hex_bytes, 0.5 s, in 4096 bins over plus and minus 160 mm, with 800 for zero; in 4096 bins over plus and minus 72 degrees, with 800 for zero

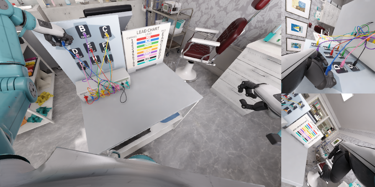R 408 311 231, 6 81 59, -15 -58 80, 13, tips 18 27 107, 18 67 107, 7 43 74. L -417 239 528, -24 86 45, -89 0 -47, 13, tips 18 -27 106, 17 -67 108, 6 -44 73. Base. Head 9 52. Camera 598, 0 79 62, 100 0 0

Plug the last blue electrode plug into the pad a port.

800800800800800800DCA800800800800800800800800800800800800800800800EFA8017BF80080A8597FD8007FF80D800800800800800
